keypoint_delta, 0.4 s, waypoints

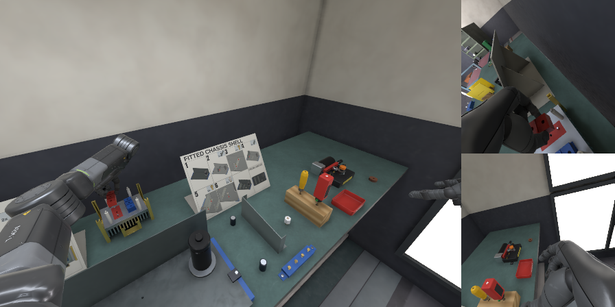R 453 276 312, -27 64 72, 93 0 36, 54, tips 15 0 124, 15 94 125, 6 44 74, -10 40 66, -21 39 59. L -480 503 539, -2 100 2, 83 0 55, 12, tips 15 -27 124, 15 -64 126, 7 -45 63, -10 -43 56, -22 -42 51. Base. Head 24 31. Camera 657, 0 50 86, 100 0 0

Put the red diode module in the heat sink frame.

R500500500496500499505500502t500500500i500500500m500500500r500500499l500500500 L497544496488501495511501504t501479494i504520493m500500500r500501500l501501501 B500500500
